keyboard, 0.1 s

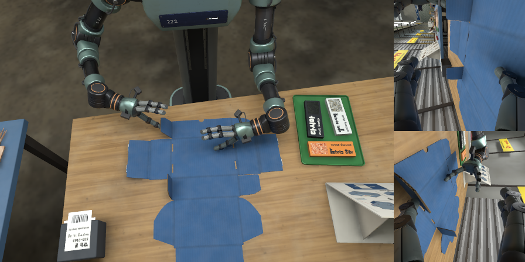R -169 799 447, 93 24 -29, 23 -97 -7, 126, tips 0 -76 145, 12 74 147, -12 74 147. L 10 843 371, -94 31 -18, 30 95 5, 126, tips 0 69 146, 12 -74 147, -12 -74 147. Base. Camera 922, -5 90 44, 100 5 0

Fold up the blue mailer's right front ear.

R> d16 f1 w1 q1 l1
